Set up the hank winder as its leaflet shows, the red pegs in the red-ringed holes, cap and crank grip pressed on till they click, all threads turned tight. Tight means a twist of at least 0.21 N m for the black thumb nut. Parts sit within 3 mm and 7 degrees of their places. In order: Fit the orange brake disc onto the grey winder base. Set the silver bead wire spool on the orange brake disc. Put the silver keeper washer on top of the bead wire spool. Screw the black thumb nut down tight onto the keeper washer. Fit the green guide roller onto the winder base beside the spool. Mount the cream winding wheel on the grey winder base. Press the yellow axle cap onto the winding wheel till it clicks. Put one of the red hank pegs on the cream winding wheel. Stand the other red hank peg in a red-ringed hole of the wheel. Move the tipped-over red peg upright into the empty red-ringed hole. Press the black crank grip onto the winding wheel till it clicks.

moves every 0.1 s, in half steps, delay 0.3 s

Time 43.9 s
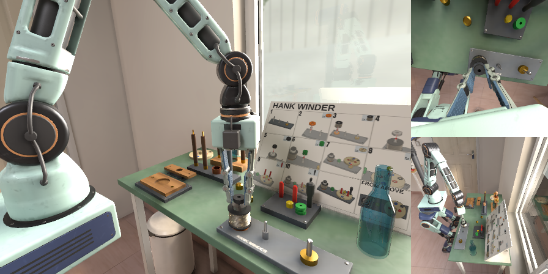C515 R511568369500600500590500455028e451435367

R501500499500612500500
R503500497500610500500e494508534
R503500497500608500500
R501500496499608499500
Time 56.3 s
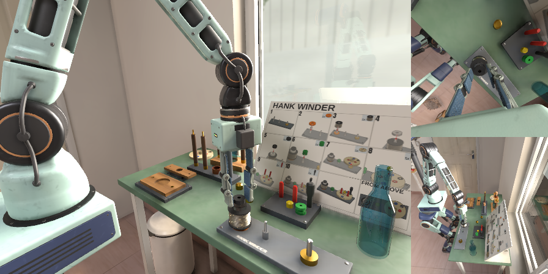C515 R511569369500600500590500543039e453434362

R500500500500438500500
hold
hold
R499500499500512500500
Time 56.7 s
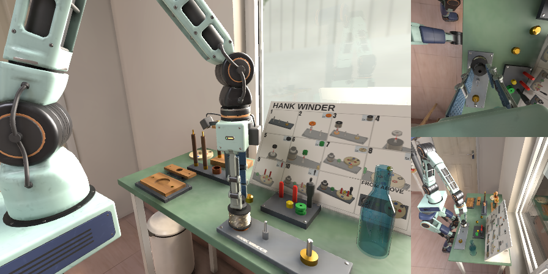C515 R511569369500600500535501594033e454434358

R499500499500552500500
R499500499500594500500
R499500499500612500500
R499500499500614500500
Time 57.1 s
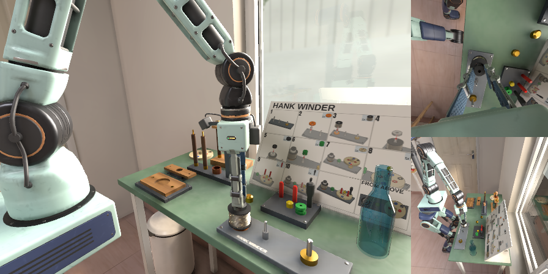C515 R511569370500600500538500592028e454434358

R499500499500614500500
R499500499500610500500
R500500497501612501500e494504525
R500500497501614501500
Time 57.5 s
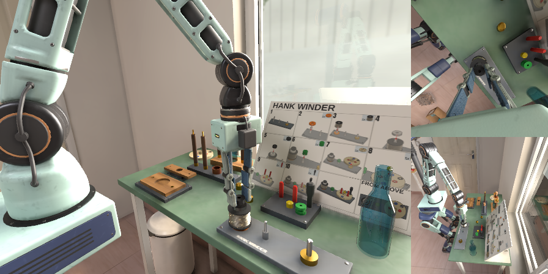C515 R511569369500600500594500534028e453434361

R500500497500612500500
R500500497499612501500
R500500497499612501500
R500500497500612500500
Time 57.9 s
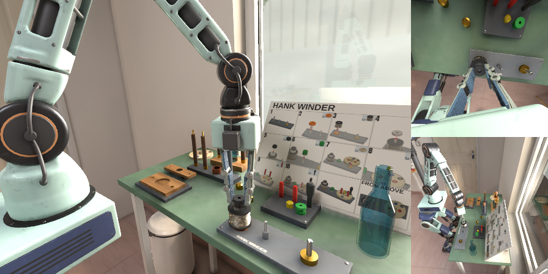C515 R511569370500600500588500453028e452435366

R500500497500614500500
R500502497500614500500
R500502497500614500500e497510537
R501502496500614500500
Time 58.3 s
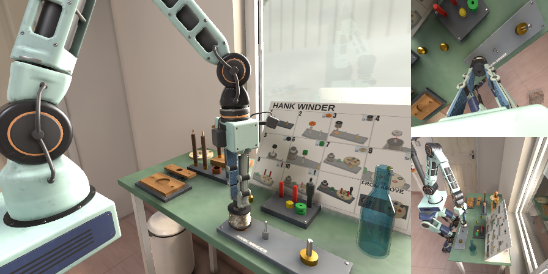C515 R511569370500600500513500401028e450436372

R501502496500612500500
R501502496500612500500
R500502494500614500500e495520547
R500502494499612501500
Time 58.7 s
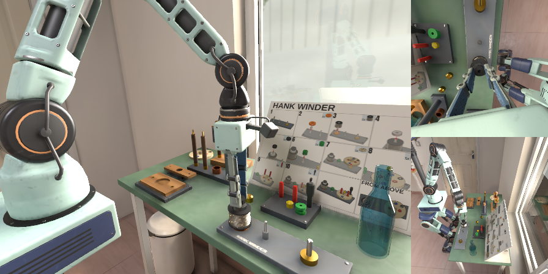C515 R511569370500600500442500418028e449437378

R500502494499612501500
R500502494499614501500
R500502494499614501500
R499504493497612500500
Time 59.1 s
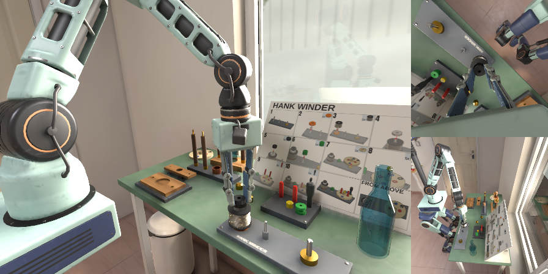C515 R511569370500600501401500489028e448441387

R499504493497612500500e494542562
R499504493499602501500
R497504494497560503500
R499502496496522501500
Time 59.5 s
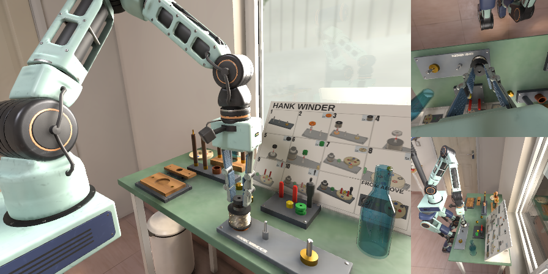C515 R511569370500600501427500568028e447446397

hold
hold
R500500500500500500500
hold
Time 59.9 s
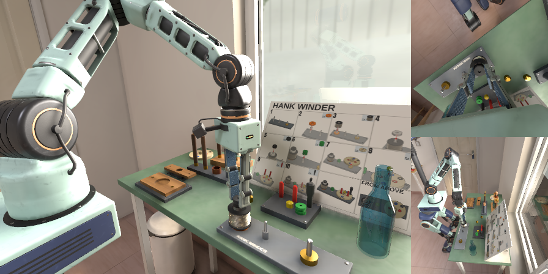C515 R511569370500600500457500590028e446452404

hold
hold
R500500500500498500510
hold
hold
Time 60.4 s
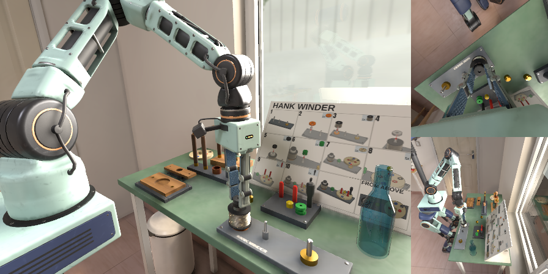C515 R511569370500600500457500590028e446452405

hold
R500500500500496500500
R500502497499458501500
R499502496499414501500
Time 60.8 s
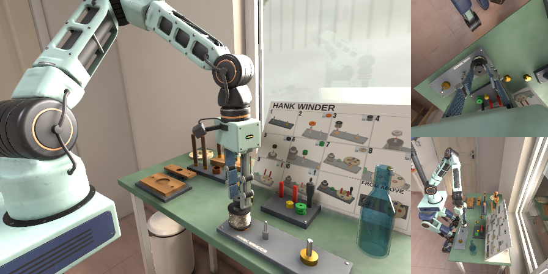C515 R512569370500600500457500590039e446452405

R499500496500392500500
R499500499500388500500
R500500500500388500500
R501500501500388500500
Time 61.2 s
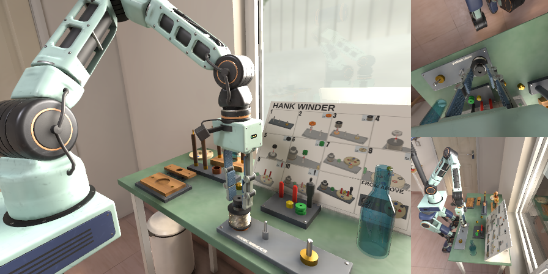C515 R511569370499600500431500572039e447449401

R500498500500388500500
R500498500500388500500
R500500500500386500500
R500500500500386500500e506486463
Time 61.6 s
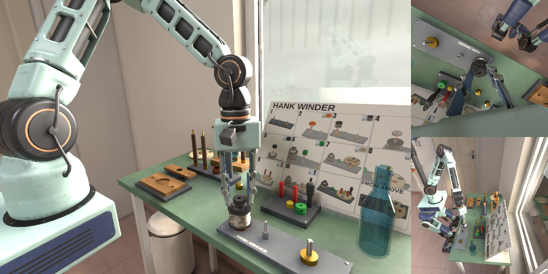C515 R511569369500600500400500495039e448442389

R500498500500388500500
R500500500500388500500
R500500500500388500500
R500500500500388500500
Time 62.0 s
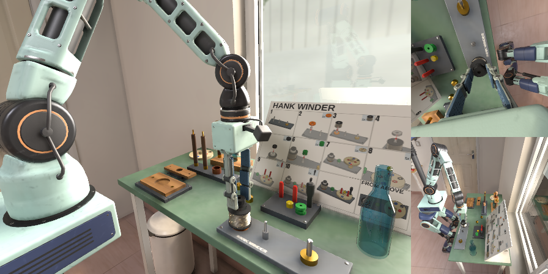C515 R511569369500600499438499422039e449438380

R500500500500388500500
R500500500500388500500
R500500500500390500500
R500500500500388500500
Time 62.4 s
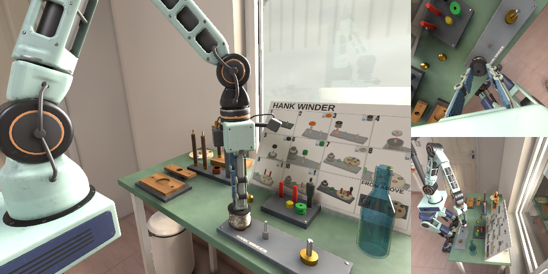C515 R511569369500600500517500402039e451436372

R500498500500388500500e503498483
R500498500500388500500
R499500501500388500500
R500500500499390499500
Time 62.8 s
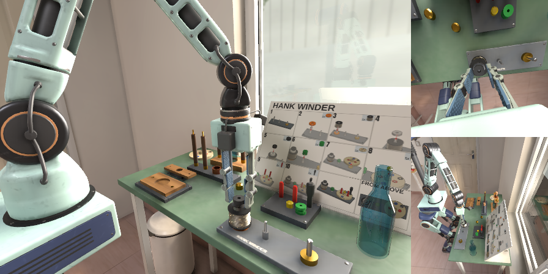C515 R511569369500600500586500448039e452435366

R500500500499388499500
R500500500500388500500
R501500499500388500500
R501500501500394500487
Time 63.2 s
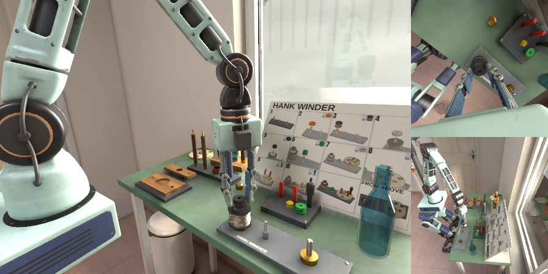C515 R511569369500600500595500530039e453434362

R501500501500432500500
R500500500500474500500
hold
R499500499500506500500
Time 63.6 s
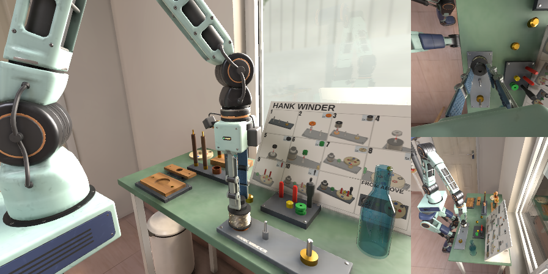C515 R511569369500600500542501591038e454434358

R499500499500544500500
R499500499500588500500
R499500499500610500500
R499500499500614500500
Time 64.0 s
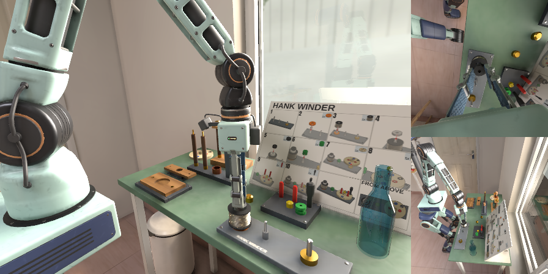C515 R512569370500600500532500595029e454434357

R499500499500614500500
R499500499501612501500e494502525
R499500499500614500500
R499500499500614500500
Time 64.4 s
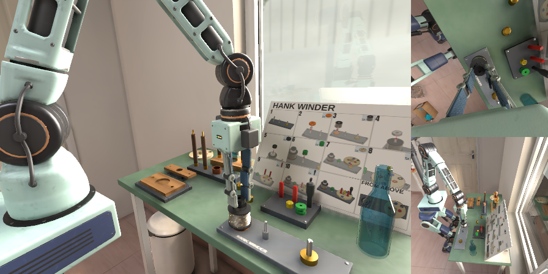C515 R511569369500600499588500548029e453434361

R499500499500612500500
R501502499500612500500
R501502499500614500500
R501502499500612500500
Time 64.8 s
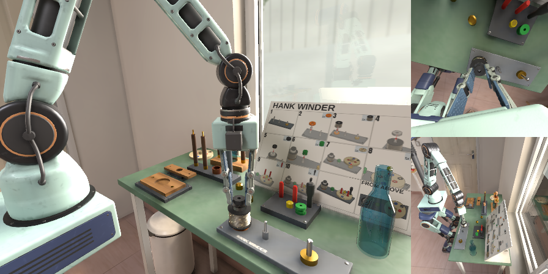C515 R511569369500600500594500466029e452435366

R500502497501612501500
R500502497501612501500
R501502496500610500500e495510538
R501502496499614501500
